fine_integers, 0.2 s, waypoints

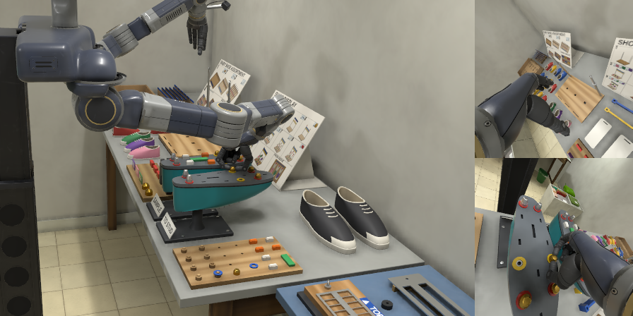R 497 30 152, -4 3 -100, -83 56 4, 4, tips 18 32 105, 20 60 107, 6 43 72, -10 40 64, -21 39 58. L 540 559 428, -1 0 -100, -34 -94 1, 96, tips 15 12 123, 21 -106 124, 4 -106 125, -13 -107 122, -28 -104 102. Base. Camera -43 -1451 753, 33 88 -33, 94 -33 6
49738,2985,15171,14637,-27568,-626,431,1750,3249,10542,2039,6015,10713,630,4344,7171,-1009,4047,6376,-2135,3939,5780,53973,55937,42832,30887,-5491,-82,9600,1506,1198,12309,2108,-10567,12423,400,-10621,12529,-1252,-10688,12155,-2814,-10439,10221,0,0,0

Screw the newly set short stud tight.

49743,2837,15201,10563,-29423,-789,0,1935,4884,9756,2118,4463,9830,631,4343,6878,-1009,4046,6085,-2016,3937,5623,53960,55927,42850,30881,-5510,-67,9600,1506,1198,12309,2108,-10567,12423,400,-10621,12529,-1252,-10688,12155,-2814,-10439,10221,3,3,-3
